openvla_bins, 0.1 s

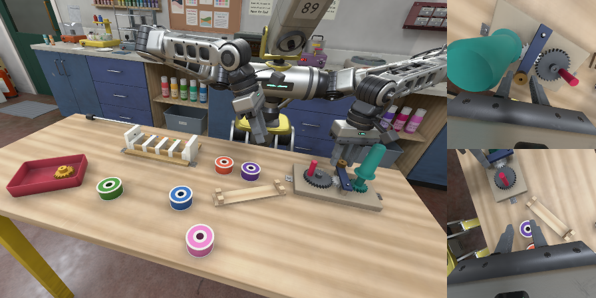R 102 -38 545, 37 85 38, -36 51 -78, 34. L 344 36 590, -5 83 56, -100 -5 -1, 35. Base. Camera 411, 5 -83 -56

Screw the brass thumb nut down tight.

128 128 128 128 128 128 79 128 128 128 130 93 104 82 128 128 128
